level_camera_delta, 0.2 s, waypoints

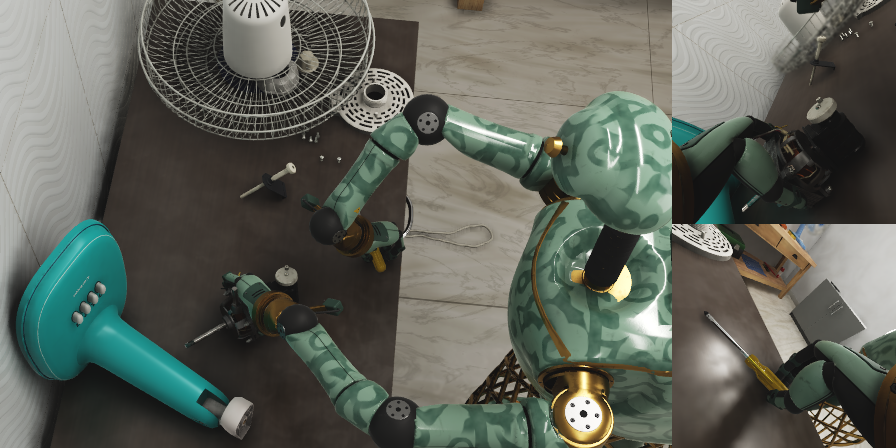R 115 1602 876, -1 100 1, 93 0 37, 12, tips 13 25 104, 17 50 105, 3 49 105. L -87 1567 761, -14 98 11, 61 18 -77, 71, tips 4 1 103, 19 -84 106, 4 -81 105. Camera 1615, 3 86 50, 100 -3 0

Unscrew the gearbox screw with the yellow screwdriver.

R500491500499497500488t501512497i500492497m500495498 L500506500500500500485t511452490i498531502m500517499
